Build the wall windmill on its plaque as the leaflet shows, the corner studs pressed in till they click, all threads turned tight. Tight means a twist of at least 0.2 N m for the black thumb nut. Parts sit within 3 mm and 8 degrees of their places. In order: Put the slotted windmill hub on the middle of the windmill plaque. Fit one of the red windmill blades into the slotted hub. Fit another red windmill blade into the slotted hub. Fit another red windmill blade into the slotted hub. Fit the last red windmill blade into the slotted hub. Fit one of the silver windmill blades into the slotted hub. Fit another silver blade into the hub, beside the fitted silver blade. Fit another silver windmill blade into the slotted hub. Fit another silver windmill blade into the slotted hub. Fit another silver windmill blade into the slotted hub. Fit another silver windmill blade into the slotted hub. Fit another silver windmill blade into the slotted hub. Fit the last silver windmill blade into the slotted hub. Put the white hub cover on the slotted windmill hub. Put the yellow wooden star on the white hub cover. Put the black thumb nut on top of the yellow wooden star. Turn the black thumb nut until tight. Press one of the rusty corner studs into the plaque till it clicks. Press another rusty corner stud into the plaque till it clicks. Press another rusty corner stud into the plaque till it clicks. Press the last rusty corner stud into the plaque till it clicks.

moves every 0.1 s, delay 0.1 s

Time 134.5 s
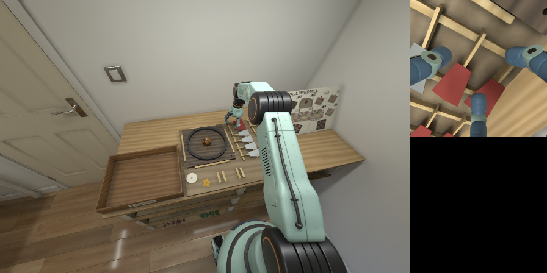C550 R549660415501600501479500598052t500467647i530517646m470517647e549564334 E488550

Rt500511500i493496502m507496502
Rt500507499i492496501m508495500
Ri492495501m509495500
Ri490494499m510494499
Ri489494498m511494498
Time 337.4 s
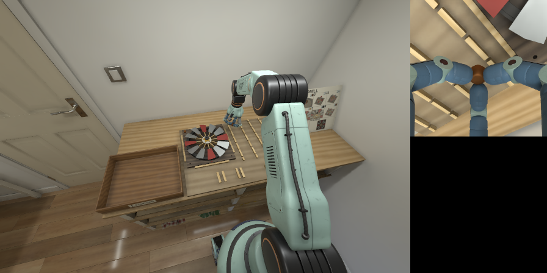C550 R542650405502600499450502586012t500485633i512507633m489507633e546548326 E488550

R462516538501503501500
R474534526501502501500
R486540515
R496531507502501500500
R500519502t500504497m504496496
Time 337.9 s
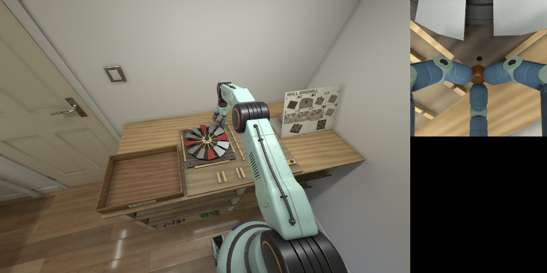C550 R527664420501600499454502589012t500485633i512507633m489507633e538576337 E488550

hold
hold
hold
R500500500
hold
R501500501
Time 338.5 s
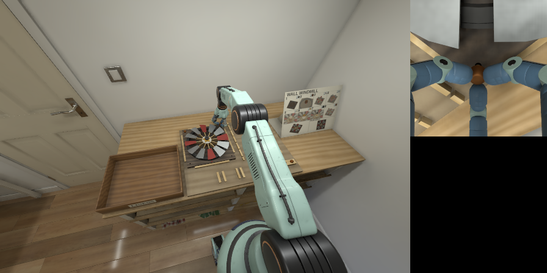C550 R527667420501600500454501589012t500485633i512507632m488506632e537579338 E488550

hold
R500502501
R500503501i496496497m504496497
R500505500
R500508500
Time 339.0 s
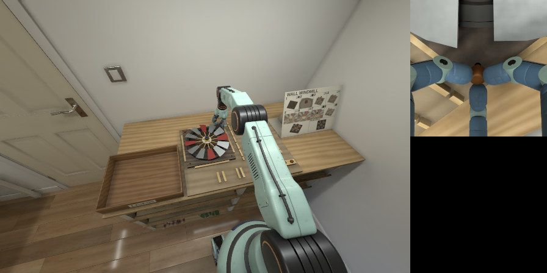C550 R528668420501600500454501589012t500485633i512507632m488506632e538580338 E488550

R500510500
R500512500
R500512500
R500515499
R500517499i495498497m506497497
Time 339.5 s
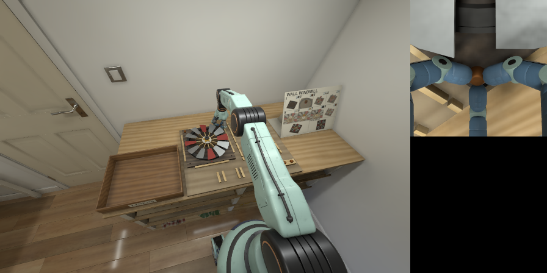C549 R527672421501600501454500589013t500484631i512507631m488506631e537583339 E488550

R501516500
R501516500
R500512500
R500506500
R500500500
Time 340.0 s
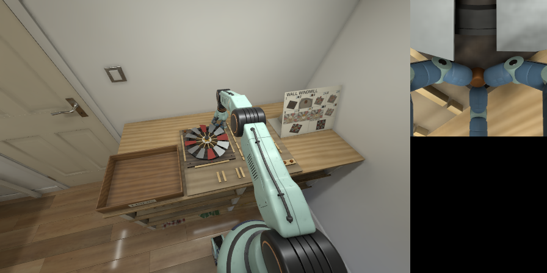C549 R528672421501600501454500589013t500484630i512507630m488507630e537583339 E488550

R500496500
R500495500
R500495500
hold
hold
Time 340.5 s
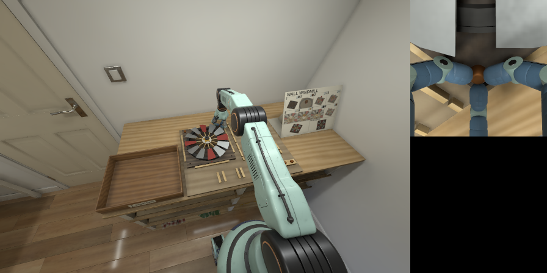C550 R528671420501600500454501589012t500485632i512507632m489507633e538582338 E488550

hold
Rt500502499i497498499m503498498
Rt500501500i498499500m502499500
Rt500502502i499500503m501500503
Ri499499503
Rt500503502i498499502m502499502
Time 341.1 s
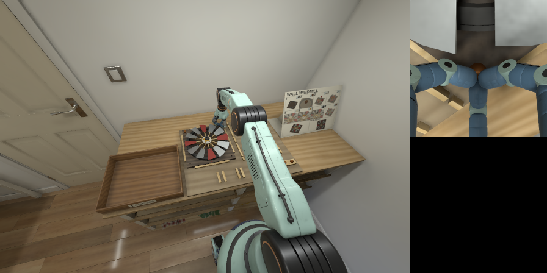C550 R528670420501600500454500589002t500490632i508504632m493503632e538581338 E488550

Rt500501501i499499501m501500501
Rt500487500i512507500m487508500
Rt500486500
Ri512507500m487508500
Ri505503500m494504500
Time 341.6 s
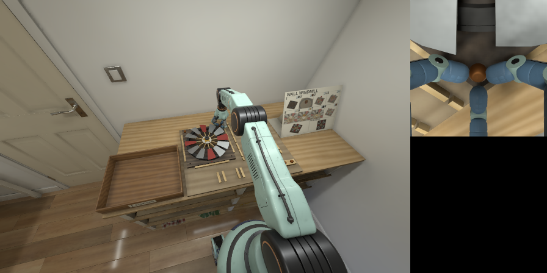C550 R528670420501600500454501589023t500479632i516509632m484509632e538581338 E488550

Rt500499500m498501500
hold
R500499500
R500498500
R500495500
R500491500
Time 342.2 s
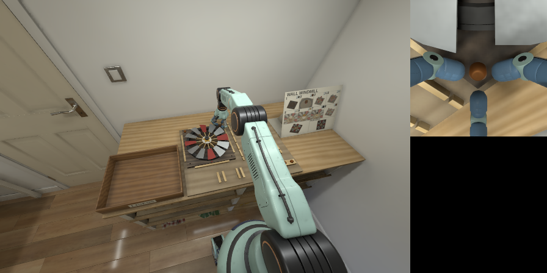C550 R528669420501600500454500589030t500477633i519511632m480511632e538580338 E488550

R500483500
R500475500
R507468494
R518463485500498500500
R529469476500497500500
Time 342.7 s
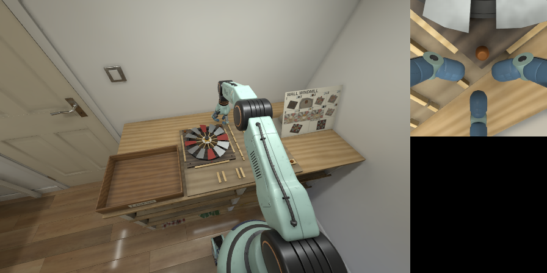C550 R530657418501600500454500589030t500477633i519511632m480511632e538572336 E488550

R539484467499497500500
R544496463499497500500
R545499463499496500500
R544500462499496500500
R544501462500496499500
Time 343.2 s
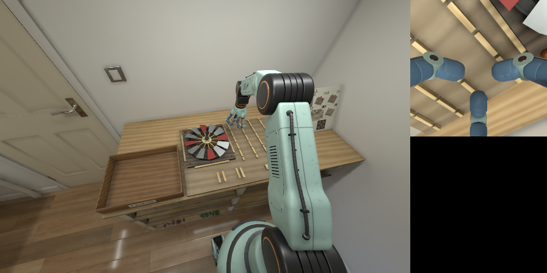C550 R551651400501600500448500585030t500477633i519511632m480511632e548547326 E488550

R544500462500496499500
R544500463499496500500
R545500463499496500500
R544500463499497499500
R544500463499497499500
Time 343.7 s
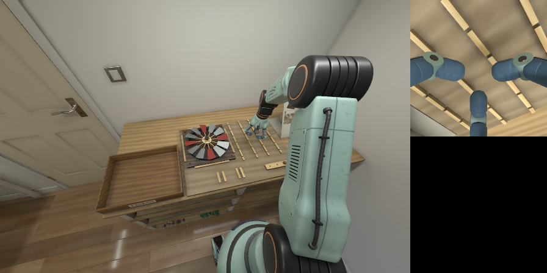C550 R576651380501600501441500581030t500477633i519511632m480511632e560534315 E488550

R544500463499496500500
R544500463500496500500
R544500463500496499500
R543501463499496499500
R543504464499497499500
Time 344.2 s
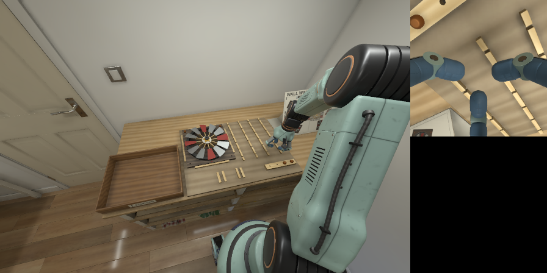C550 R602651357501600500435500576030t500477633i519511632m480511632e573526303 E488550

R537515470500497499500
R526530478
R515534487499499500500
R505526496
R501515500
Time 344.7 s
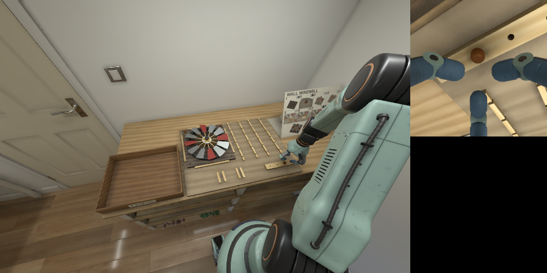C550 R614663346500600500432500574030t500477633i519511632m480511632e582530304 E488550

R500505500
hold
hold
R500501500
R499507500
R499513499500500499500
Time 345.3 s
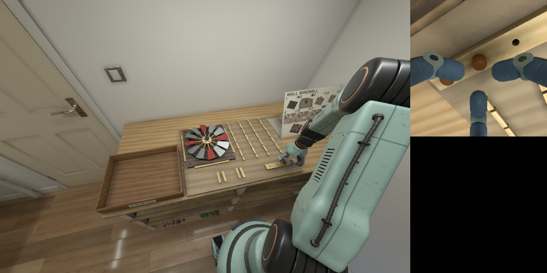C550 R614665346501600500432501574030t500477633i519511632m480511632e583532306 E488550

R500514500
R500512500
R500508500
hold
hold
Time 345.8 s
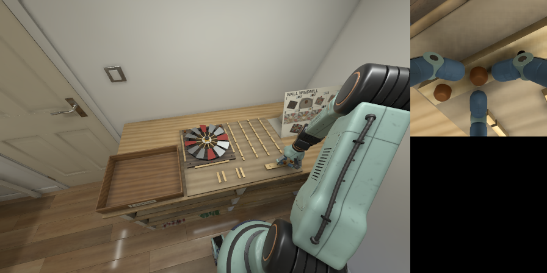C550 R614671346502600500432501574030t500477633i519511632m480511632e585536309 E488550

hold
Rt500506500i496498500m504498500
hold
Rt500505500i496498500m504498500
Rt500504500i496498500m504498500
Rt500503500i496498500m504498500
Rt500503500i496498500m504498500
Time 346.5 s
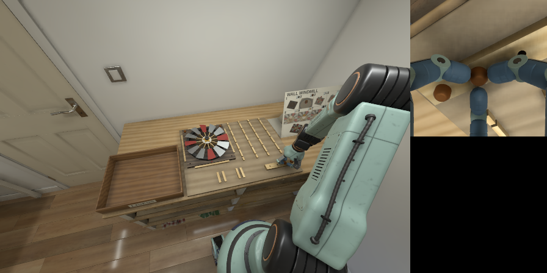C550 R614671346502600500432501574018t500484633i514509632m485509632e585536308 E488550

Rt500504500i496497500m504498500
Rt500499500i501500500m502499500
Rt500501498i498498498m502498498
Rt500503497i495497496m504497496
Rt500503498i496498497m503498497
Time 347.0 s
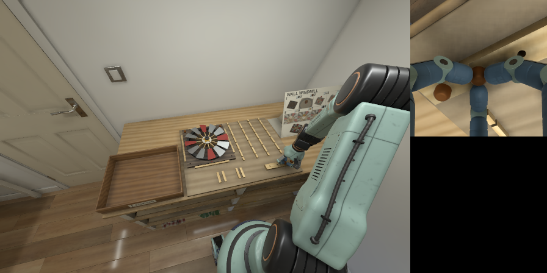C550 R614671346502600500432501574013t500485632i513507632m488507632e585536308 E488550

R500499500
R500497500
R500496500i497498499
R500494500
R500491500
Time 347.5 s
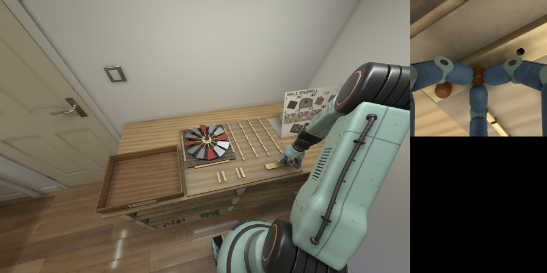C550 R614670346502600500432501574013t500485632i512507632m488507632e584535308 E488550

R500486500
R500479500
R495469500500499500500
R484460500500497500500
R469464500500495501500
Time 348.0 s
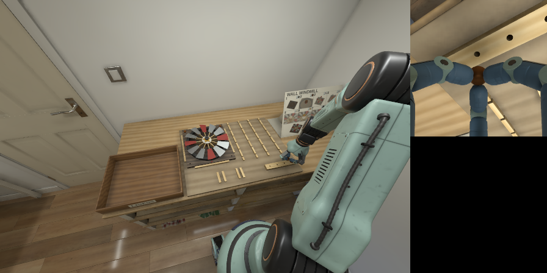C550 R612658346502600500432501573012t500485632i512507632m488507632e581529303 E488550

R454481499499492501500i496498497m503498498
R445493500499491500500t500503498i496497497m504498498
R443498500500491500500m503498498
R442500499500490501500m504498498
R442501499499490501500t500504498i495497496
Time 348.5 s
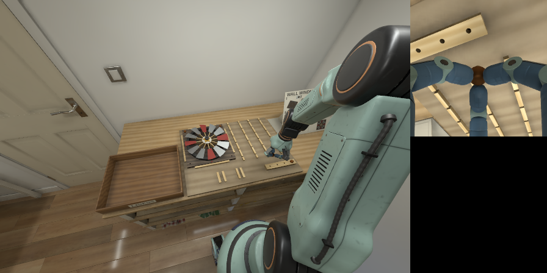C550 R583650346502600500420502560012t500485632i512507632m488507632e562519296 E488550

R443500500500490501500
R443500500500490501500m505497497
R441500500500490501500
R442500500500491501500
R442500499500491501500
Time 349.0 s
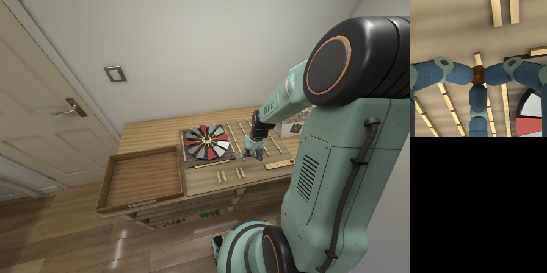C550 R554650346502600500411502546012t500486632i512507632m488507632e551517295 E488550

R442501499500490501500
R443501500500490501500
R442500500499490502500
R442500500499491502500
R441500500500491501500
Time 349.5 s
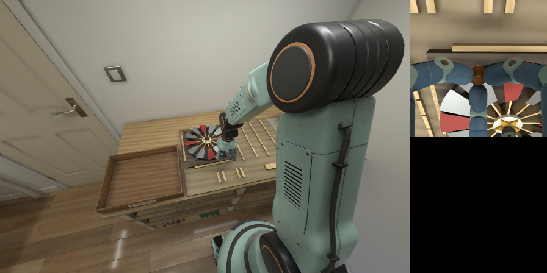C550 R522650346501600500404501529012t500486632i512507632m488507632e538518295 E488550

R441500501500490501500
R441500500500490501500
R443503500500490501500
R443507500500490501500
R453519500500492501500
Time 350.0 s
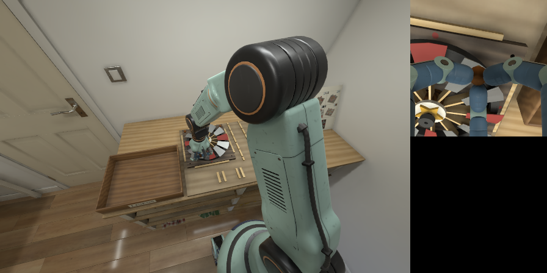C550 R490651346501600500401501510012t500486632i512507632m488507632e523523297 E488550

R471534500500496501500
R486539501500498501500
R495530501
R500516500
R501507499
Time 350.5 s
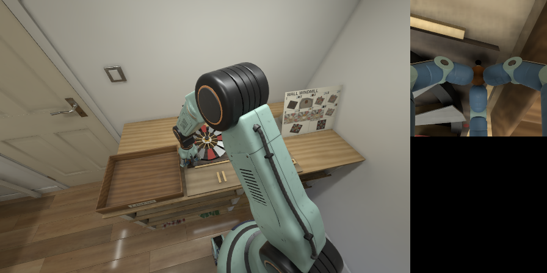C550 R479667346501600500400501504012t500486632i512507632m488507632e511535304 E488550

Ri496496497
hold
hold
R500499502
R499500503
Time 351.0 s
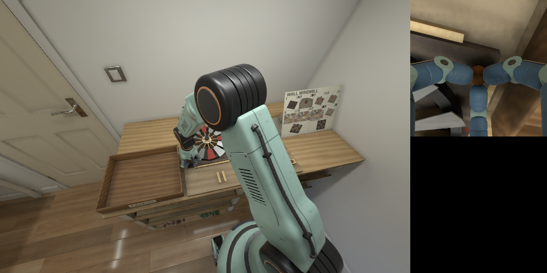C550 R479667346501600500400501504012t500485633i512507632m488507632e511535305 E488550

hold
R500502500
R500504500
R500507500
R500509500
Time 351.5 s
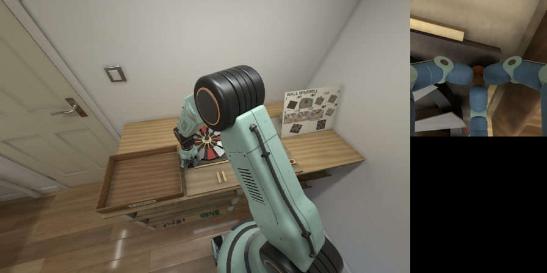C550 R479668347501600500400500504012t500485633i512507632m488507632e511536305 E488550

R501511500
R501512500501500500500
R501513500
R500514500
R501515500
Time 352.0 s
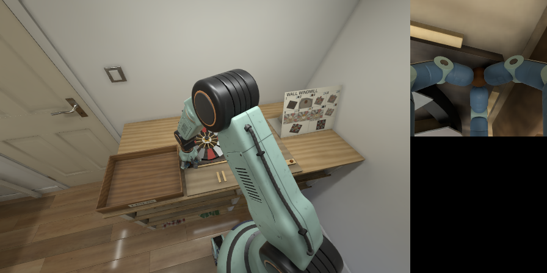C549 R478672347500600501400500504013t500485630i513507630m488507630e509538308 E488550

R501515500
R501513500
R500507500
R500498500
R500493500
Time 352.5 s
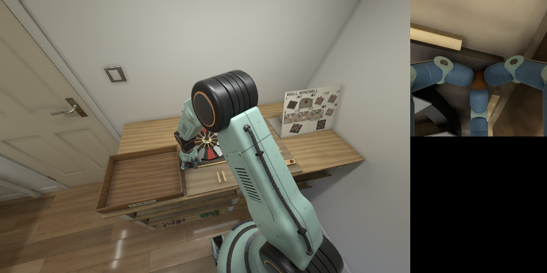C550 R479673347500600501400500504013t500485631i513507631m488507631e509539307 E488550

R500491500
R501493500
Ri494497496
hold
Ri495498498m502499499
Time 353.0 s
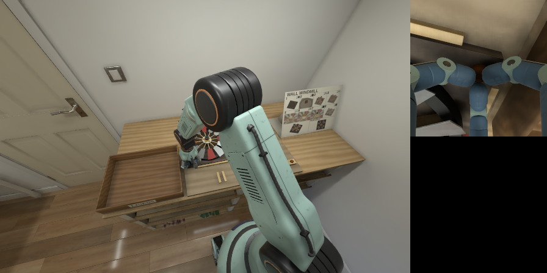C550 R479670346501600501400501504006t500489631i510505631m491505630e510537306 E488550

Rt500502500m502499500
Rt500502502i499500503m501499503
Rt500502502i499499503
Rt500503502i498499502m502499502
Rt500504501i496498501m504498501
Rt500487501i511506500m490506500
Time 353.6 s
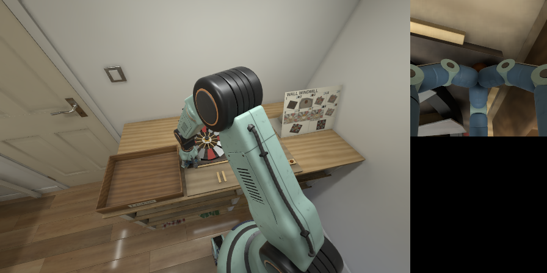C550 R479670347500600501400500504001t500491632i507504632m493504632e510536306 E488550

R499502500t500481501i513507500m487507500
Rt500486500i512507500m486508500
Rt500496499i507505500m492504500
Ri503502500m497502500
hold
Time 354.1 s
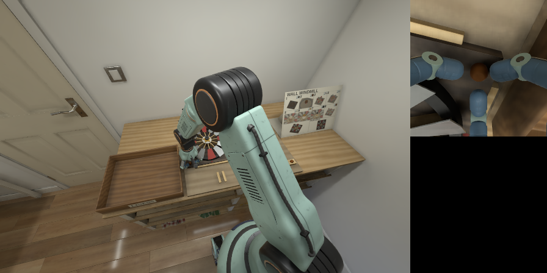C550 R479670346501600501400501504030t500476633i519511633m480511633e510537306 E488550

hold
R500498500
R500495500
R500491500
R500485500
R501476500
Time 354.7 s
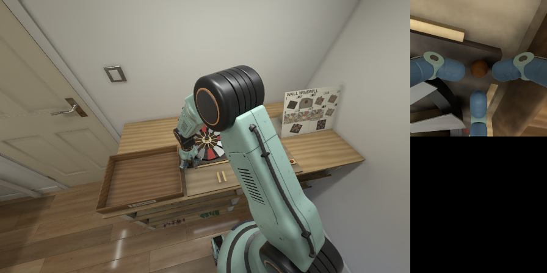C550 R479668347500600501400500504030t500477633i520511633m480512633e511535305 E488550

R508469500500501500500
R522464500499503500500
R538468501499506500500
R552483501500508500500
R558497501500509499500
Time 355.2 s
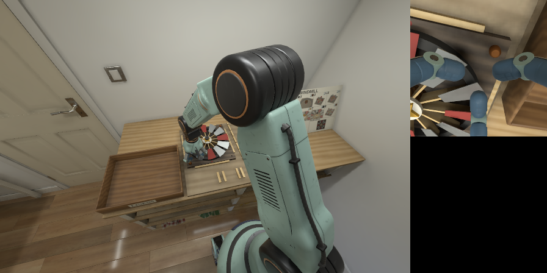C550 R491651347500600501401500511030t500477633i520511633m480512633e524523297 E488550

R559500502500509499500
R560500502500509499500
R560500501500509499500
R561501501500510499500
R562500502500510499500
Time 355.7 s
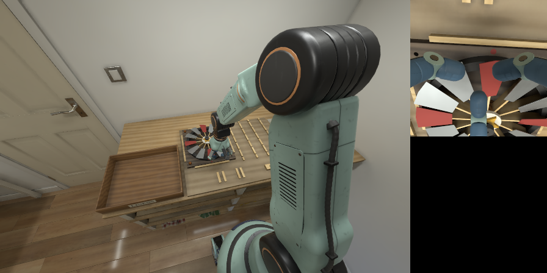C550 R520651347500600501403500526030t500477633i520511633m480512633e536519296 E488550

R560500501500509499500
R559500501500509499500
R560500502500509499500
R559501502500509499500
R561501502500509499500
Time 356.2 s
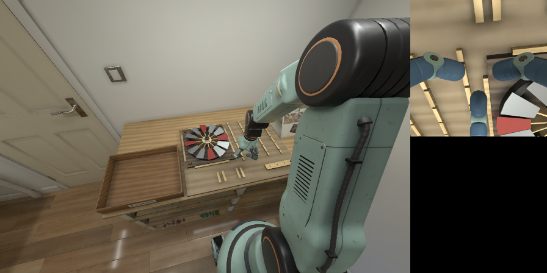C550 R554651348500600500410500543030t500477633i520511633m480512633e550518296 E488550

R561500502500510499500
R561500502500510499500
R560500502500509499500
R559500502500509499500
R560501502500509499500
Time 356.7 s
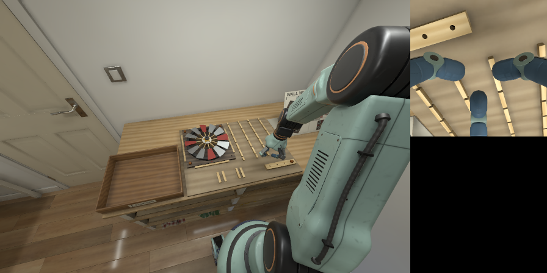C550 R590651348500600500420500559030t500477633i520511633m480512633e568521298 E488550

R561501502500509499500
R560502502500510499500
R554511502500509499500
R540528501500506499500
R524535501500503499500
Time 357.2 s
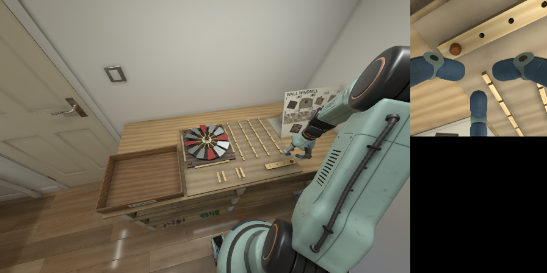C550 R619653349501600500430500571030t500477633i520511633m480512633e582527301 E488550

R510530501
R502519500
hold
R499501500
R500500500500501500500
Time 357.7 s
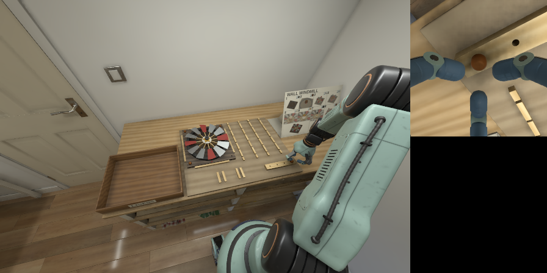C550 R625665349501600500432501573030t500477633i520511633m480512633e589536306 E488550

hold
R500500500500500500500
R500503500
R500509499
R500513499
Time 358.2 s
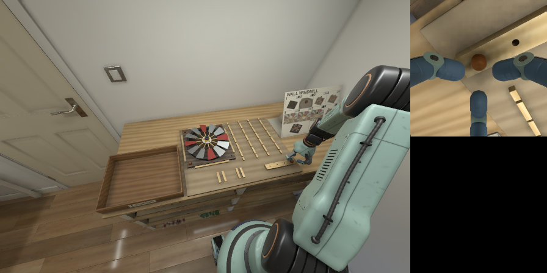C550 R625666349501600500432501574030t500477633i520511633m480512633e589536306 E488550

R500514500
R500511500
hold
R500501500
hold
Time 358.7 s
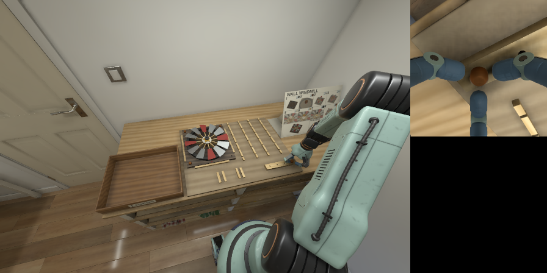C550 R625671348501600500432501574030t500477633i520511633m480512633e590540308 E488550

hold
Rt500506500i496498500m504497500
hold
Ri496497500m504497500
Rt500504500i496497500m505498500
Rt500503500i496497500m505498500
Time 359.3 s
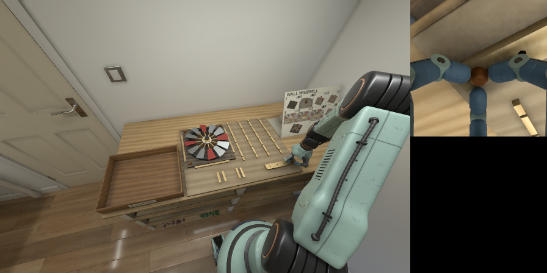C550 R625671348501600500432501574019t500483633i516509633m484509633e590540308 E488550

Rt500503500i495498500m505498500
Rt500504500i495498500m505497500
Rt500500499i499499499m501499499
Rt500502498i496498497m504498497
Rt500503497i495497495m505497495
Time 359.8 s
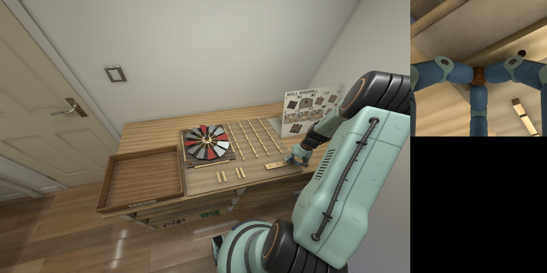C550 R625671349501600500432501574013t500485632i513507633m488507633e590539308 E488550

Ri495497497m505497497
R500499500
R500498500t500504498
R500496500m505497497
R500494500
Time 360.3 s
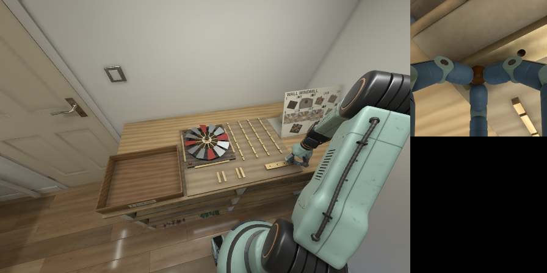C550 R625671348501600500432501574012t500486632i512507633m488507633e590539308 E488550

R500492500
R500487500
R500478500
R495470500
R485461502500499500500i495497496
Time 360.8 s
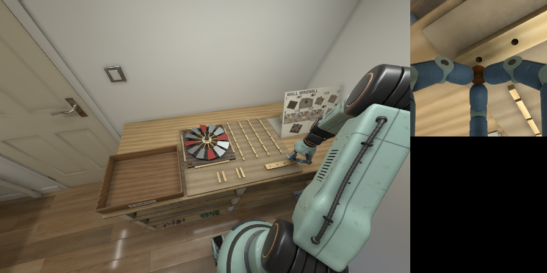C550 R625662348501600500432501574012t500486632i512507633m488507633e588535305 E488550

R470464504500497500500m506497496
R454477506499496500500
R446493506499495501500
R441499507500495501500
R442500507500495501500
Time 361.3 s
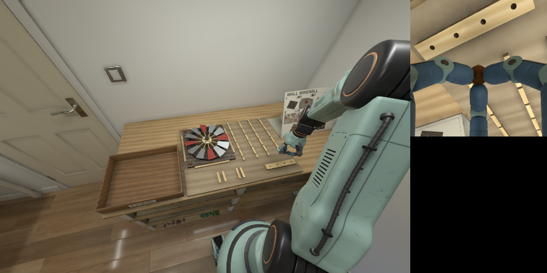C550 R600650351501600500427501569012t500486633i512507632m488507633e571523300 E488550

R442500507500495501500
R442500507500495501500
R443500507500495500500
R441501506500494501500
R442500506500495501500
